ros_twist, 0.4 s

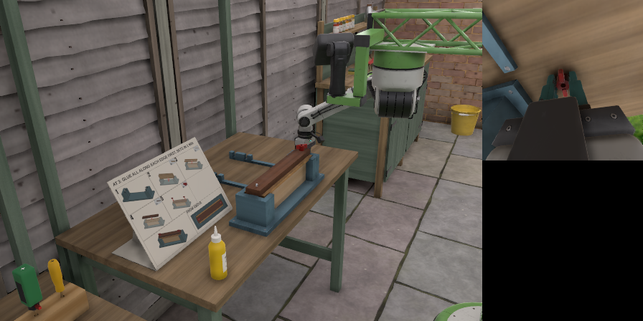R 766 -342 17, 0 0 -100, -12 -99 0, 24. Base. Camera 54 1305 800, 49 -77 -39, -85 -52 -4

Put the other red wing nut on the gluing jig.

twist: {linear: {x: -0.001, y: -0.002, z: 0.018}, angular: {x: 0.00, y: 0.00, z: 0.04}}
gripper: {position: 0.000}
cmd_vel: {linear: {x: 0.000, y: 0.000}, angular: {z: 0.000}}
